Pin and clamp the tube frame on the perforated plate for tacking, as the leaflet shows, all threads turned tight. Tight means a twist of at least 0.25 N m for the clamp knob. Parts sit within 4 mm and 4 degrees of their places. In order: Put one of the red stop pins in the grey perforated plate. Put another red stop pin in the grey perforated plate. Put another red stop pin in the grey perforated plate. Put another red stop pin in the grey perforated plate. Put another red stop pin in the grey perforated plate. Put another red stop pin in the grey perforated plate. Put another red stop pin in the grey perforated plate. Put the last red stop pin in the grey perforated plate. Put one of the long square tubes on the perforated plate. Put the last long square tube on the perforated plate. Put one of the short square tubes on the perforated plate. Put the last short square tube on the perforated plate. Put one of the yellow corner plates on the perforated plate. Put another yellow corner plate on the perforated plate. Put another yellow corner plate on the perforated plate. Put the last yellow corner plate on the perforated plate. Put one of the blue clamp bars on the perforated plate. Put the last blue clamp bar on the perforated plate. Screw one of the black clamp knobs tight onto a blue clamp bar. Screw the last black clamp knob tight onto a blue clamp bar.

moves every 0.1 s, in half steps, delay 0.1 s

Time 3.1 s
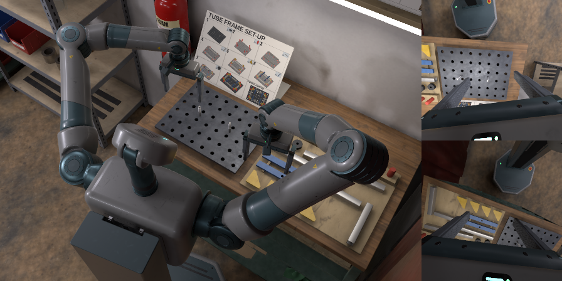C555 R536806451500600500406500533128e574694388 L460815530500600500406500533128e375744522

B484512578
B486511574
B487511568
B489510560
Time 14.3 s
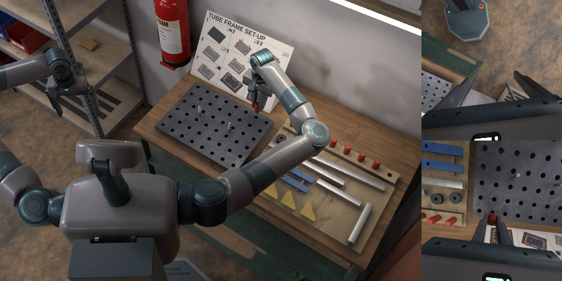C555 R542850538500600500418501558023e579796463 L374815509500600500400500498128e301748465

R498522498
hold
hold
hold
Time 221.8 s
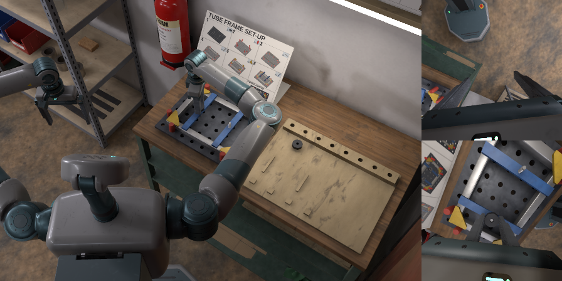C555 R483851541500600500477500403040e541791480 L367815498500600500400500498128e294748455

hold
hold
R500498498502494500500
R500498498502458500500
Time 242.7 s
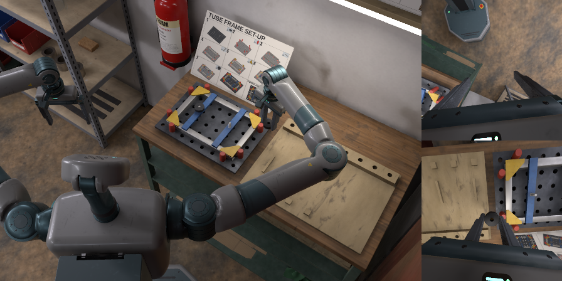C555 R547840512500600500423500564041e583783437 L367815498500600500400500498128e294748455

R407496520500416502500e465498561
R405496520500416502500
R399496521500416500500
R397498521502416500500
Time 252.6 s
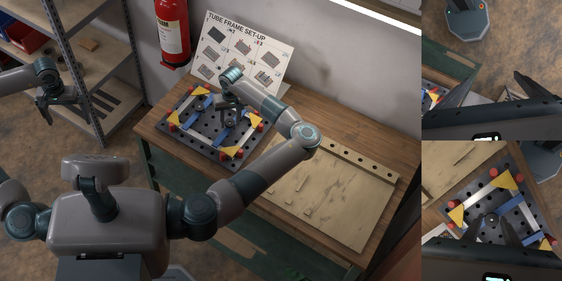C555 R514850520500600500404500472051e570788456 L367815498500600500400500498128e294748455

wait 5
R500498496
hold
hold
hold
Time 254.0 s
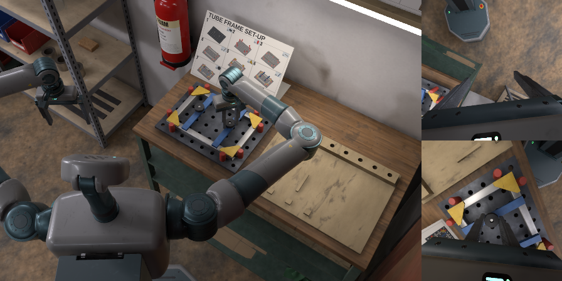C555 R514850520500600500404500471041e570788456 L367815498500600500400500498128e294748455

R500498498500542500490
R500498498500586500500e495498506
R500498498500622500500
R500498498500636500500
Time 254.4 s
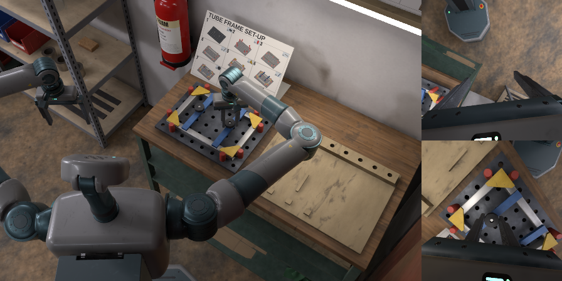C555 R514850520500600500400500510041e570788456 L367815498500600500400500498128e294748455

R500498498500640500500
R502498498500640500500
R502498498500642500500
R502498498500642500500e495498506
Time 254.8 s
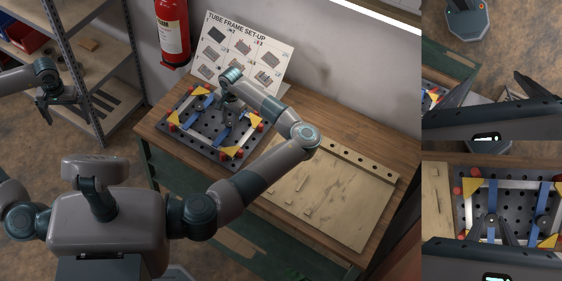C555 R513850520500600500439500580041e570789456 L367815498500600500400500498128e294748455

R502498498500642500500
R504498496500642500500
R504498496500642500500
R504498496500642500500
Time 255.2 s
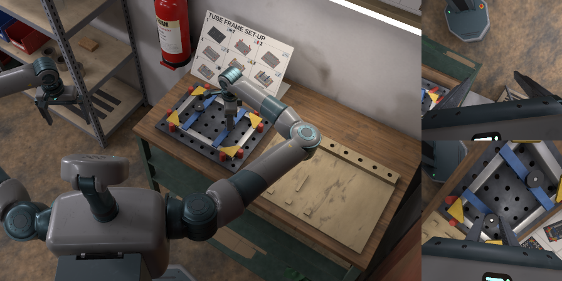C555 R513850520500600500518500598041e570789456 L367815499500600500400500498128e294748455

R505498494500642500500
R503498494500642500500
R503498494500642500500
R503498494498640500500e495500506
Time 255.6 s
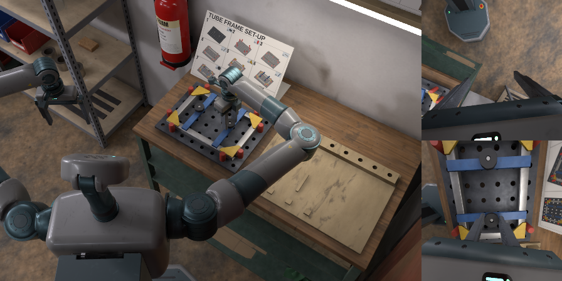C555 R514851520500600501585500553041e570791456 L367815499500600500400500498128e294748455

R503498492498640500500
R503498492498642500500
R501498492498642500500
R501498492500642500500
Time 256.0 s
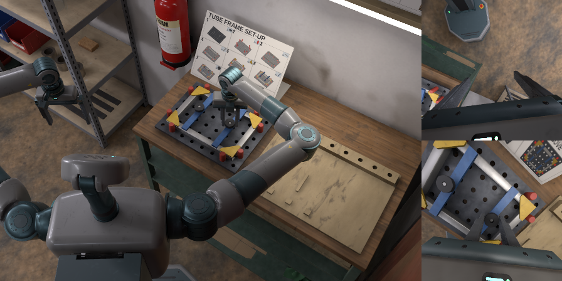C555 R514851520500600500596500473041e570791456 L367815499500600500400500498128e294748455

R501498492500640500500
R499498492500640502500
R499498494500642502500
R499498494500642502500e498504502
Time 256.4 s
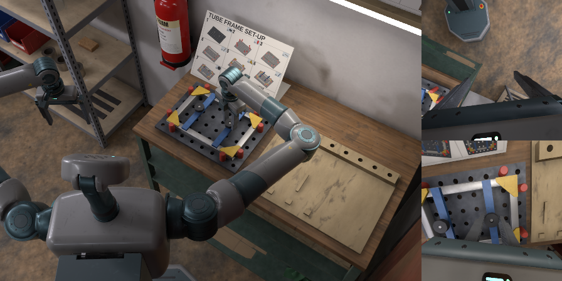C555 R514851520501600500545500411041e570792456 L367815499500600500400500498128e294748455

R499498494500640502500
R499498494500608502500
R498498496500564500500
hold
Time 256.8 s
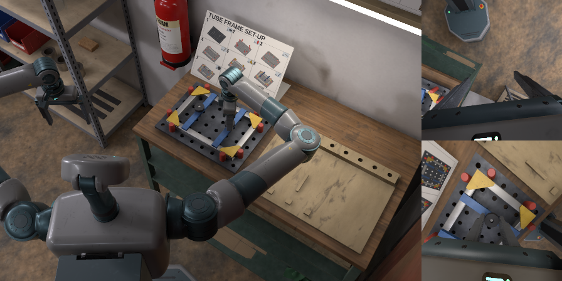C555 R514851520500600500480500402041e570793456 L367815498500600500400500498128e294748455

R498498496500506500500
hold
hold
R498498496500500500510
hold
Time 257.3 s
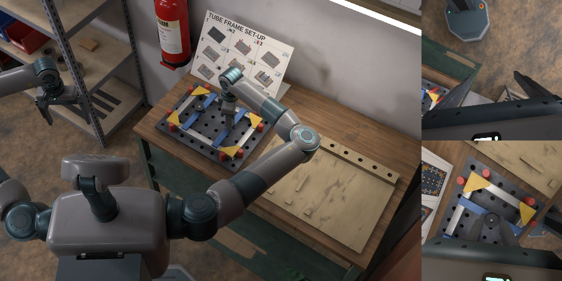C555 R514851520500600500477500403049e570793456 L367815498500600500400500498128e294748455

hold
hold
R498498498500486500500
R498498498500444500500
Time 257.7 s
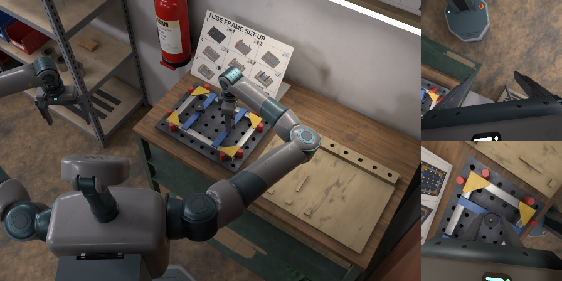C555 R514851520500600500478500402051e570793456 L367815498500600500400500498128e294748455

R498498498500400500500
R500498498500372500500
R500498498500362500500
R500498498500360500500e500490502
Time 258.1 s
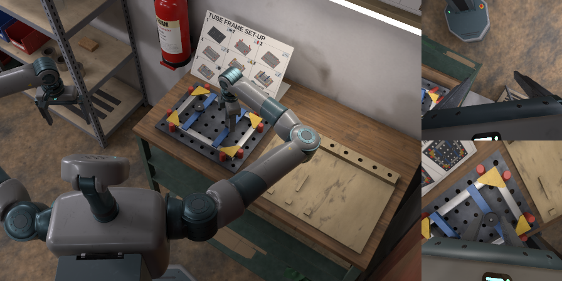C555 R514851520500600500542500409051e570792456 L367815498500600500400500498128e294748455

R500498498500358500500
R500496498500358500500
R498496498500358500500
R498498498500360500500
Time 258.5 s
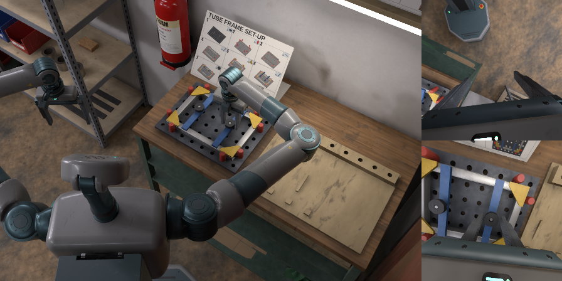C555 R514851520500600500595500470051e570791456 L367815498500600500400500498128e294748455

R498498498500360500500
R500498498500360500500
R500498498500358500500
R500498498500358500500e498492504
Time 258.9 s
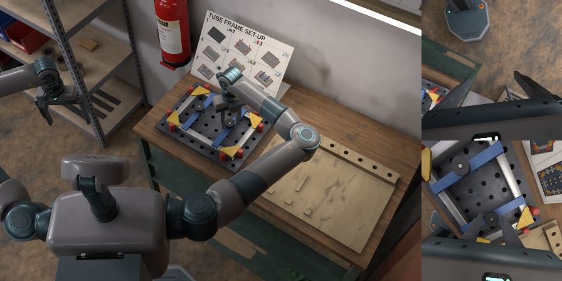C555 R514851520501600500587500550051e570791456 L367815498500600500400500498128e294748455

R500498498500358500500
R498498498500360500500
R498498498500360500500
R500498498500360500500
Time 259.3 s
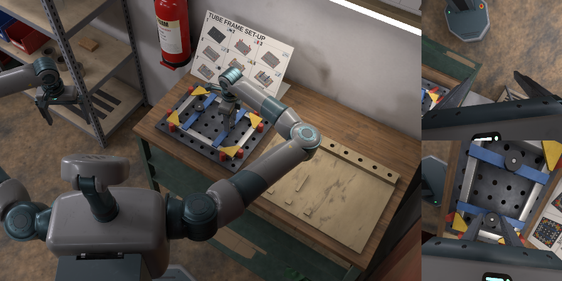C555 R514851520500600500522500598051e570790456 L367815498500600500400500498128e294748455

R500496498500358500500
R500498498500358500500
R498498498500358500500e498494504
R500498498500360500500
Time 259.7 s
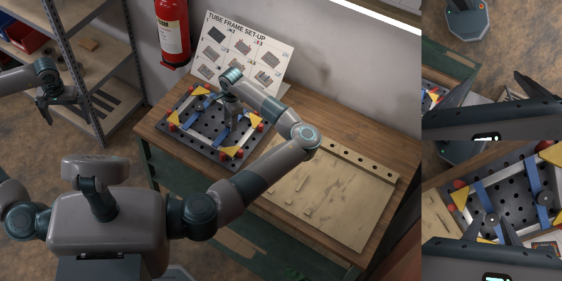C555 R514851520500600500442500582051e570789456 L367815498500600500400500498128e294748455

R500496498500360500500
R500498498500360500500
R498498498500358500500
R498498498500366498500
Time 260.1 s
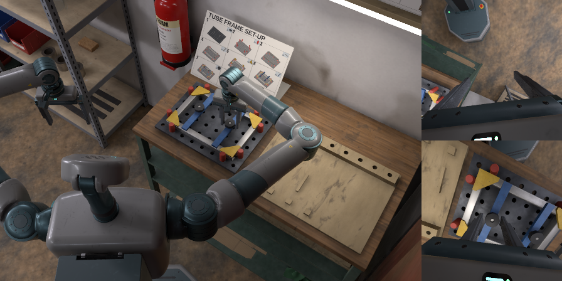C555 R514851520500600500401500513051e570789456 L367815498500600500400500498128e294748455

R498498498500404498500
hold
hold
hold
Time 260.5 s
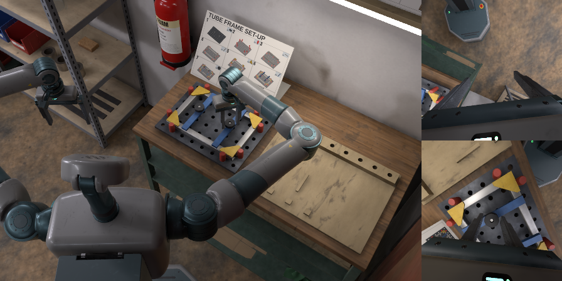C555 R514851520500600500404500471051e570789456 L367815498500600500400500498128e294748455

R500498498500500500500
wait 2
R498498498500500500460
R498498498500500500460
R498498498500500500460
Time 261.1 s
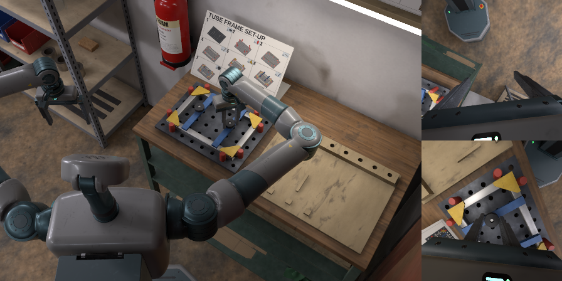C555 R514851520500600500404500471041e570789456 L367815498500600500400500498128e294748455

R500498498500500500490
R500498498500524500490e498494504
R500498498500568500490
R500498498500610500500
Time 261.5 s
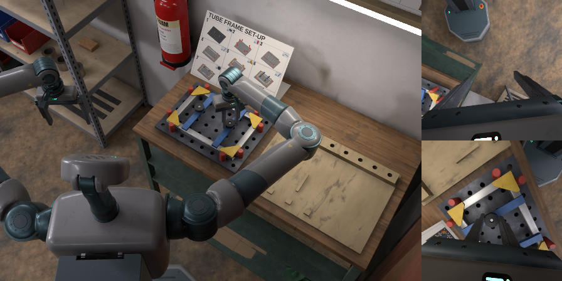C555 R514851520500600500401500484041e570788456 L367815498500600500400500498128e294748455

R500498498500632500500
R500498498500640500500
R500498498500642500500
R502498498500642500500
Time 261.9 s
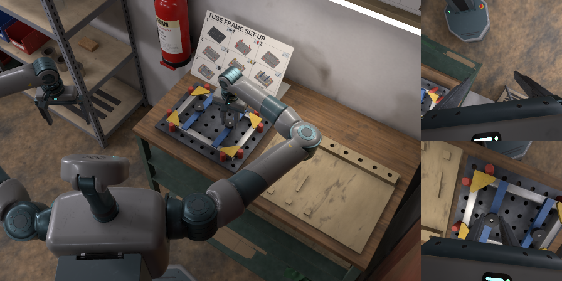C555 R514851520500600500419500559041e570789456 L367815498500600500400500498128e294748455

R502498498500642500500e500500500
R502498498500642500500
R502498496500642500500
R502498496500640500500
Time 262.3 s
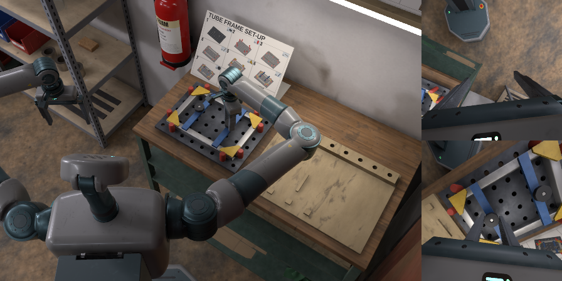C555 R513851520500600500489500599041e570789456 L367815498500600500400500498128e294748455

R502498496500640500500
R502498496500642500500
R503498494500642500500
R503498494500642500500e500502500
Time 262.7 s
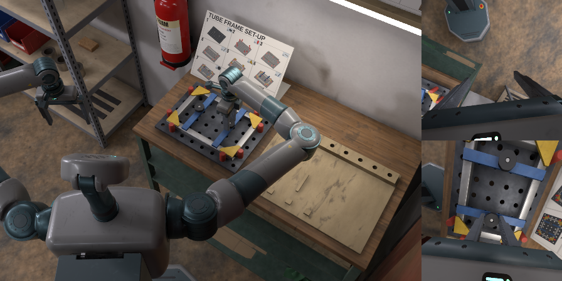C555 R514851520500600500566500575041e570791456 L367815499500600500400500498128e294748455

R503498494500642500500
R503498494500642500500
R503498494498640500500
R501498492498640500500
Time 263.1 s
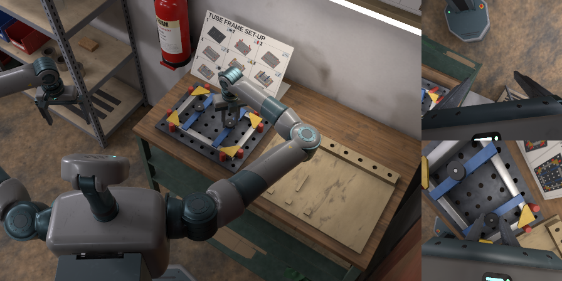C555 R514851520500600501600500501041e570791456 L367815499500600500400500498128e294748455

R501498492498640500500
R501498492498642500500
R501498494498642500500e495500506
R499498494498642500500
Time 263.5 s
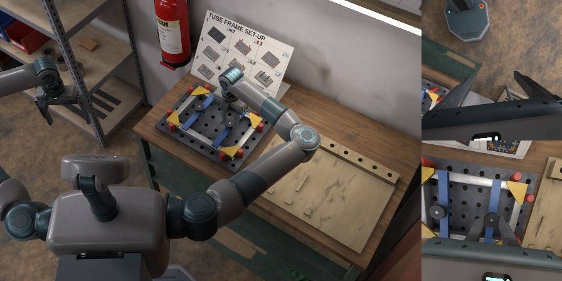C555 R514851520500600501569500427041e570792456 L367815499500600500400500498128e294748455

R499498494500642500500
R499498494500642500500
R499498494500624502500
R498498496500580502500
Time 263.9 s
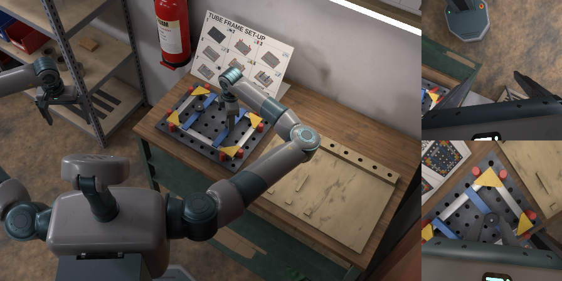C555 R514851520500600500494500400041e570793456 L367815499500600500400500498128e294748455

R498498496500538502500
hold
hold
R498498496500500500500
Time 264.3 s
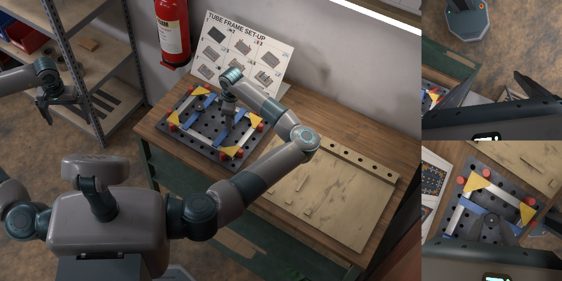C555 R514851520500600500477500403041e570793456 L367815498500600500400500498128e294748455

hold
R498498496500500500510
hold
R498498498500496500500
R500498498500462500500
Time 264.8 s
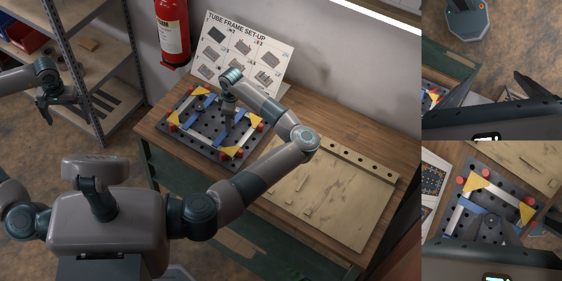C555 R514851520500600500477500403051e570793456 L367815498500600500400500498128e294748455

R500498498500418500500
R500498498500380500500
R498498498500364500500e498494504
R498498498500360500500
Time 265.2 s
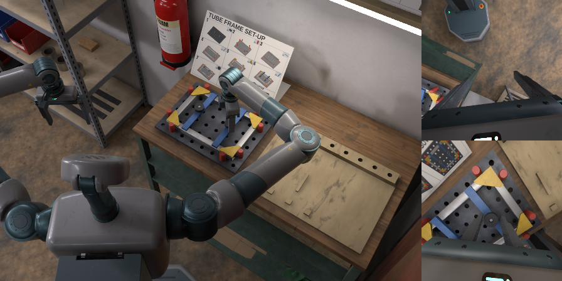C555 R514851520500600500534500406051e570793456 L367815498500600500400500498128e294748455

R498498498500360500500
R500498498500358500500
R500496498500358500500
R500496498500358500500e500490502
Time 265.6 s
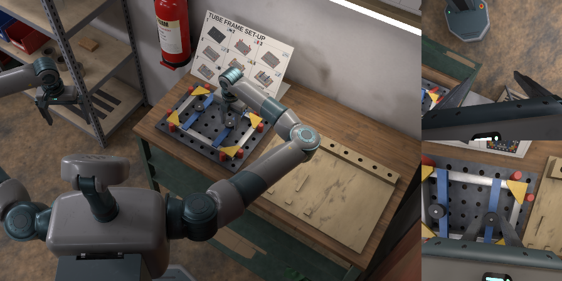C555 R514851520500600500593500462051e570792456 L367815498500600500400500498128e294748455

R500496498500360500500
R498498498500360500500
R498498498500360500500
R498498498500358502500
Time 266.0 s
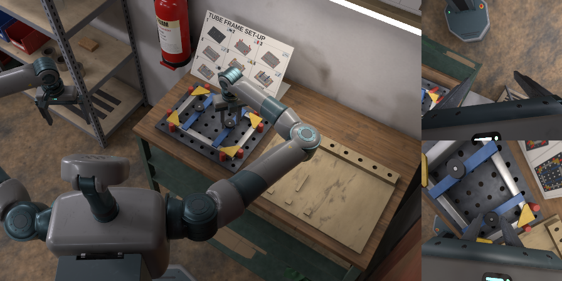C555 R514851520501600500591500542051e570790456 L367815498500600500400500498128e294748455

R500498498500358502500
R500498498500358500500
R500498498502360500500
R500498498500360500500e498492504
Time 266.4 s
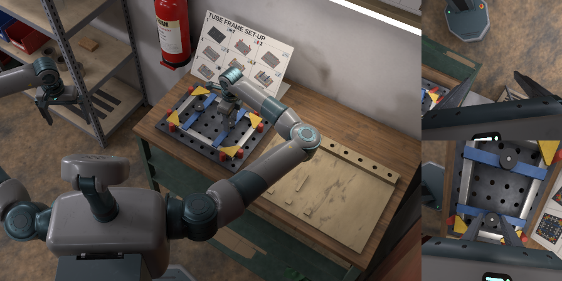C555 R514851520500600500529500596051e570790456 L367815498500600500400500498128e294748455

R500498498500360500500
R500498498500358500500
R498498498500358500500
R498498498500358500500
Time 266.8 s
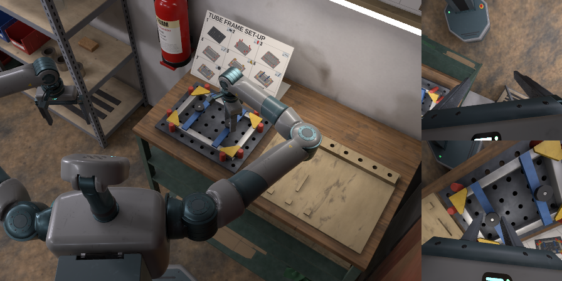C555 R514851520500600500449500586051e570789456 L367815498500600500400500498128e294748455

R498498498500360500500
R500498498500360500500
R500498498500360500500e498494504
R500498498500360500500
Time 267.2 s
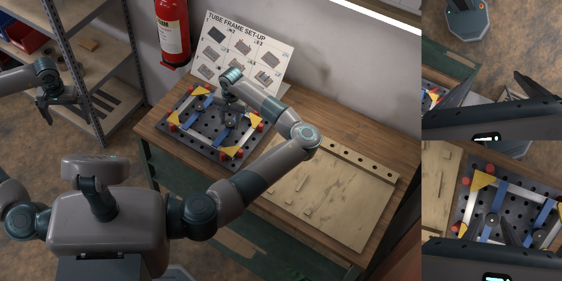C555 R514851520500600500402500521051e570789456 L367815498500600500400500498128e294748455

R498498498500388500500
R498498498500432500500
hold
hold
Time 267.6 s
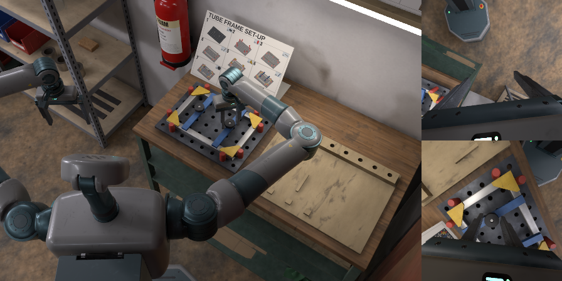C555 R514851520500600500404500471051e570788456 L367815498500600500400500498128e294748455

hold
hold
R500498498500500500460
R500498498500500500460
R500498498500500500460
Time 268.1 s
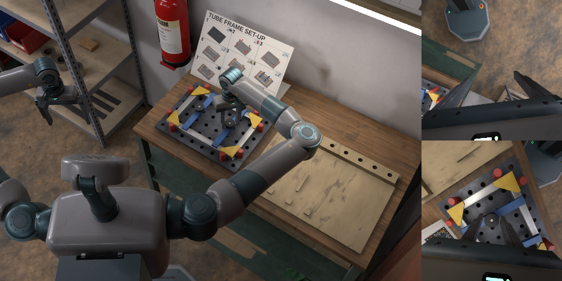C555 R514851520500600500404500471041e570788456 L367815498500600500400500498128e294748455

R500498498500500500490
R500498498500510500490
R500498498500550498490
R500498498500594498500
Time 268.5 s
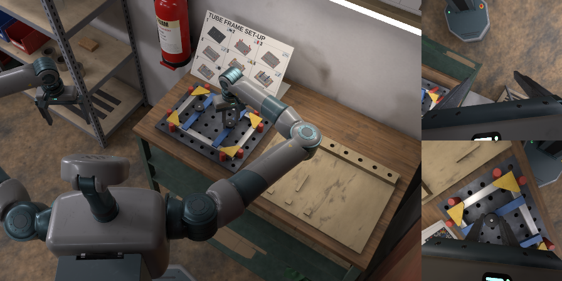C555 R514851520500600500402500478041e570788456 L367815498500600500400500498128e294748455

R500498498500626498500
R500498498500638498500e495500506
R500498498500640498500
R502498498500642498500
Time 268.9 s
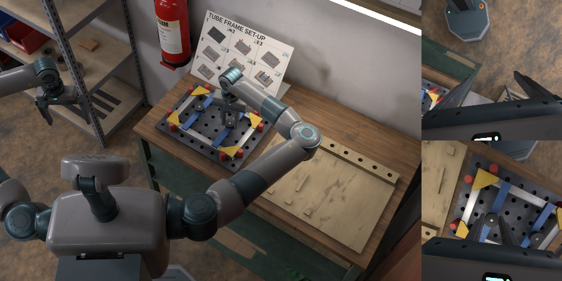C555 R514851520500600500415500552041e570789456 L367815498500600500400500498128e294748455

R502498498500642498500
R502498498500642500500
R502498496500642500500
R502498496500642500500e495500506
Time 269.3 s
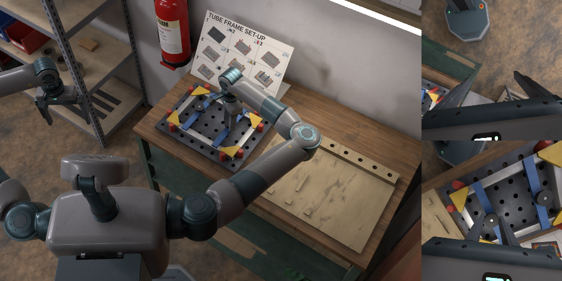C555 R513851520500600500481500598041e570790456 L367815498500600500400500498128e294748455

R502498496500642500500
R502498496500640500500
R503498494500640500500
R503498494500640500500
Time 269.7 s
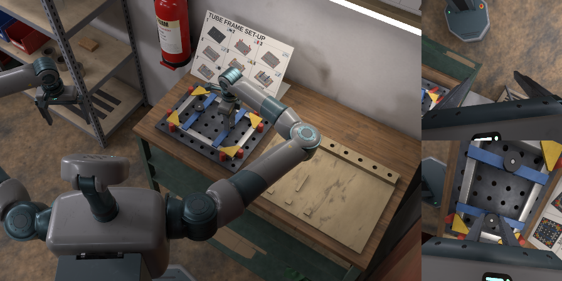C555 R514851520500600501560500580041e570790456 L367815499500600500400500498128e294748455

R503498494500642500500
R503498494498642500500
R503498494498642500500e495500506
R501498494498642500500
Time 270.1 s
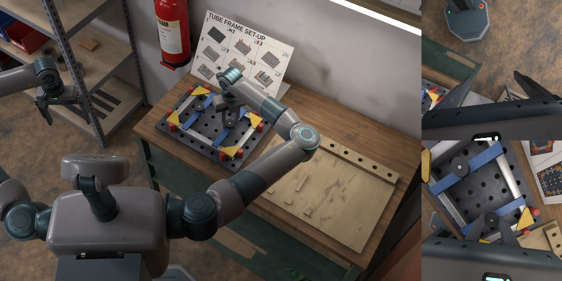C555 R514851520500600501600500510041e570791456 L367815499500600500400500498128e294748455

R501498494500642502500
R501498494500642502500
R501498494500640502500
R501498494500640502500
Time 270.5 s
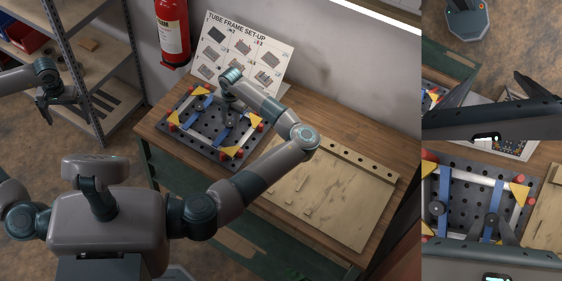C555 R514851520501600500574500433041e570792456 L367815499500600500400500498128e294748455

R499498494500640502500
R499498494500642502500e498504502
R499498494500636500500
R498498496500600500500
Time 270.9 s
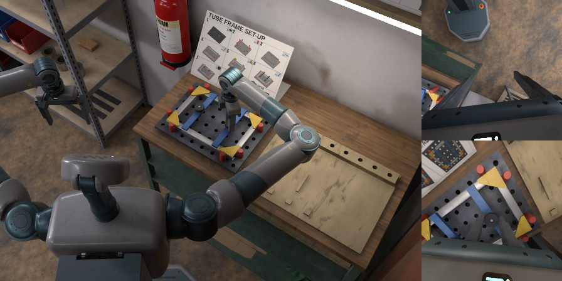C555 R514851520500600500501500400041e570793456 L367815499500600500400500498128e294748455

R498498496500554500500
R498498496500520500500
hold
hold
